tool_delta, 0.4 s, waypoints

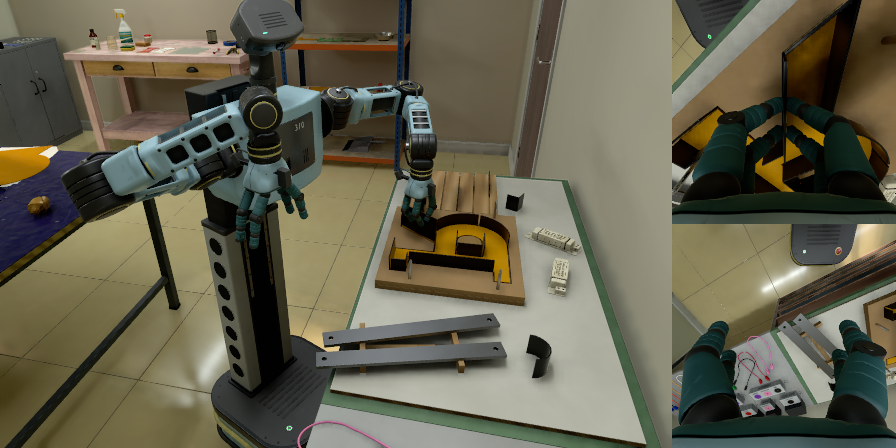R -135 468 815, 0 100 0, 63 0 77, 112, tips 19 -66 131, 19 66 131, -19 66 131, -19 -66 131. L 211 706 1231, 0 100 0, 77 0 64, 0, tips 19 8 130, 19 -6 130, -19 -6 131, -19 8 131. Base. Camera 794, -2 50 86, 100 3 0

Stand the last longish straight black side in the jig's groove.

R500500500r500500500 L500500512t500490495i500515492m500518491r500481490 B500500500
